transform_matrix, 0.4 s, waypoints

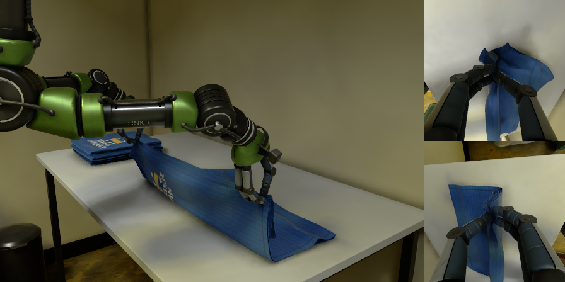R 475 -310 159, 25 0 -97, -96 -10 -25, 0, tips 0 -10 145, 12 5 146, -12 6 146. L 456 329 160, 25 0 -97, 96 -7 25, 0, tips 0 5 145, 12 -8 147, -12 -10 146. Base. Camera -39 -904 475, 53 81 -24, 83 -55 -1
right matrix: 0.100 -0.963 0.250 0.475 -0.995 -0.103 0.003 -0.310 0.022 -0.249 -0.968 0.159; gripper: 0.000; thumb: 0.000 -0.010 0.145; index: 0.012 0.005 0.146; middle: -0.012 0.006 0.146
left matrix: 0.068 0.965 0.254 0.456 0.998 -0.069 -0.004 0.329 0.013 0.253 -0.967 0.160; gripper: 0.000; thumb: 0.000 0.005 0.145; index: 0.012 -0.008 0.147; middle: -0.012 -0.010 0.146
base: 0.000 0.000 0.000

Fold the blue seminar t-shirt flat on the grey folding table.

right matrix: 0.101 -0.967 0.236 0.425 -0.995 -0.104 0.001 -0.311 0.023 -0.235 -0.972 0.103; thumb: 0.000 0.016 0.129; index: 0.012 -0.016 0.134; middle: -0.012 -0.016 0.135
left matrix: 0.069 0.986 0.153 0.406 0.998 -0.070 0.001 0.328 0.011 0.153 -0.988 0.103; thumb: 0.000 -0.024 0.127; index: 0.012 0.015 0.134; middle: -0.012 0.012 0.135
